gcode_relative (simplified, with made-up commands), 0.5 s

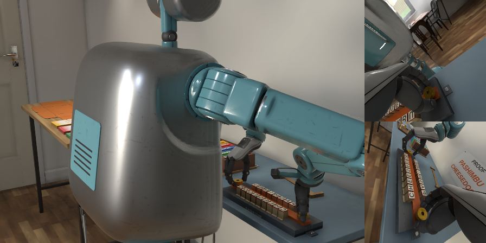R 396 -144 49, 1 -1 -100, 68 73 0, 34, tips 15 22 125, 24 71 126, 6 70 125. L 398 148 48, 0 0 -100, 99 14 0, 34, tips 14 -22 124, 24 -71 125, 7 -71 126. Base. Camera -433 -982 589, 47 85 -24, 87 -49 -3

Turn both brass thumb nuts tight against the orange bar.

T1 G91 G1 X1.1 Y-0.4 Z1.2 A0.3 B-0.3 C34.4 S34.1
T2 G91 G1 X-0.4 Y1.1 Z2.0 A0.0 B0.2 C35.1 S34.9
